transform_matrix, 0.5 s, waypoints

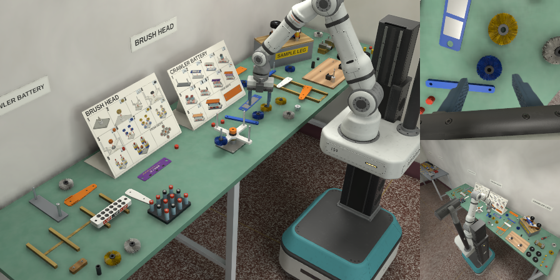R 133 -435 75, 0 0 -100, -50 87 0, 69. Base. Camera 1761 606 1239, -63 -51 -58, -63 78 0
matrix: -0.869 -0.495 0.004 0.133 -0.495 0.869 0.002 -0.435 -0.005 0.000 -1.000 0.075; gripper: 0.069
base: 0.000 0.000 0.000

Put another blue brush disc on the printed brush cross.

matrix: -0.868 -0.496 0.003 0.132 -0.496 0.868 -0.001 -0.436 -0.002 -0.003 -1.000 0.014
